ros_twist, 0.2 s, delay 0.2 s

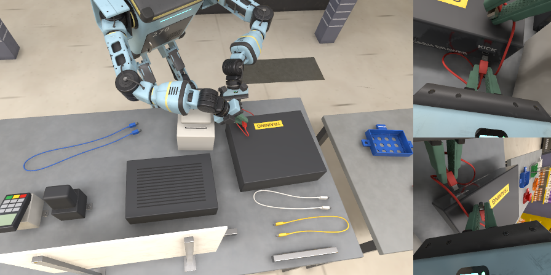R 719 -52 115, 39 62 -68, 37 57 73, 12. L 646 -17 47, 58 -29 -76, -46 -89 -1, 16. Base. Camera 1097 -592 1012, -38 35 -85, 61 79 5

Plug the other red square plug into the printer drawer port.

right_twist: {linear: {x: 0.000, y: 0.000, z: 0.000}, angular: {x: 0.00, y: 0.00, z: 0.00}}
right_gripper: {position: 0.000}
left_twist: {linear: {x: 0.006, y: 0.002, z: -0.010}, angular: {x: 0.00, y: 0.00, z: 0.00}}
left_gripper: {position: 0.000}
cmd_vel: {linear: {x: 0.000, y: 0.000}, angular: {z: 0.00}}
